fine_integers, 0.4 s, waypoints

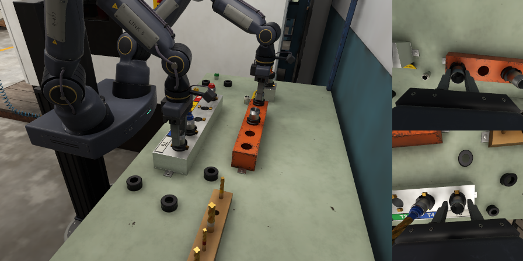R 402 -176 948, -1 0 -100, 2 -100 0, 47. L 586 192 948, 0 0 -100, 2 -100 0, 32. Base. Camera 648 -771 1369, -26 81 -53, 95 32 1
40242,-17570,94805,-31375,-369,90,4671,58596,19236,94848,-31398,-291,40,3170,0,0,0

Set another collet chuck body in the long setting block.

40400,-18044,98305,-31372,-193,22,2671,58596,19236,98348,-31399,-428,11,0,-10,26,0
